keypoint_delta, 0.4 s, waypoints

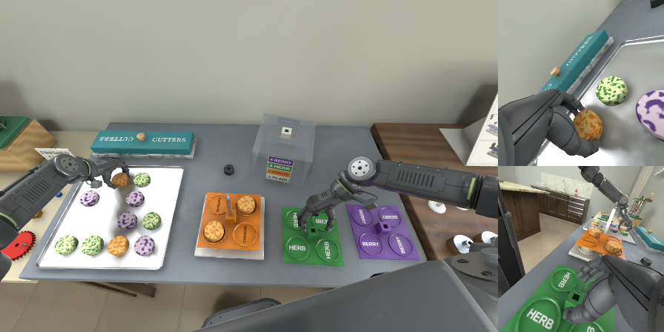R 187 596 227, -3 88 -47, -100 0 6, 53, tips 12 6 104, 20 72 106, 6 72 105, -9 34 55, -18 34 49. L -448 633 415, 0 100 0, -28 0 -96, 49, tips 13 -8 104, 20 -69 105, 5 -70 105, -8 -34 55, -18 -33 50. Base. Camera 655, 0 80 60, 100 0 0

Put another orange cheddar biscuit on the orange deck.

R500500500t500500500i500500500m500500500r500500500l500500500 L501485500504500517495500484t500494500i500501500m500503500r500500496l500499497 B500500500
